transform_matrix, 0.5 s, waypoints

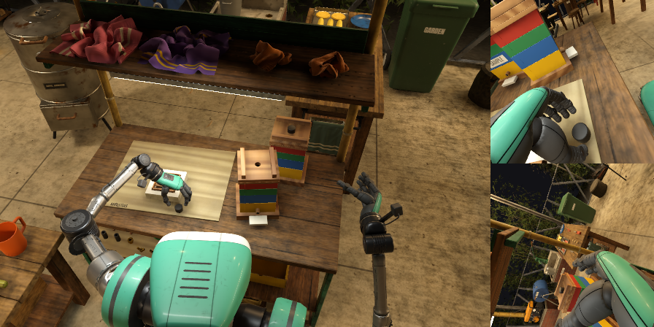R 524 -293 397, 63 77 10, 75 -56 -36, 96, tips 15 -12 123, 21 106 124, 4 106 125, -13 107 122, -28 104 102. L 506 321 64, -18 -12 -98, -35 94 -5, 52, tips 15 -13 124, 21 -80 125, 4 -80 125, -13 -80 121, -27 -82 109. Base. Camera -278 -213 1264, 65 21 -73, 30 -95 0
right matrix: 0.218 0.749 0.626 0.524 -0.300 -0.559 0.773 -0.293 0.929 -0.357 0.103 0.397; gripper: 0.096; thumb: 0.015 -0.012 0.123; index: 0.021 0.106 0.124; middle: 0.004 0.106 0.125; ring: -0.013 0.107 0.122; little: -0.028 0.104 0.102
left matrix: -0.920 -0.346 -0.183 0.506 -0.328 0.936 -0.125 0.321 0.214 -0.055 -0.975 0.064; gripper: 0.052; thumb: 0.015 -0.013 0.124; index: 0.021 -0.080 0.125; middle: 0.004 -0.080 0.125; ring: -0.013 -0.080 0.121; little: -0.027 -0.082 0.109
base: 0.000 0.000 0.000

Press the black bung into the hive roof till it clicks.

right matrix: 0.218 0.749 0.626 0.524 -0.300 -0.559 0.773 -0.293 0.929 -0.356 0.103 0.397
left matrix: -0.920 -0.347 -0.183 0.506 -0.328 0.936 -0.125 0.320 0.214 -0.055 -0.975 0.040; gripper: 0.053; index: 0.021 -0.081 0.125; middle: 0.004 -0.081 0.125; little: -0.027 -0.083 0.109
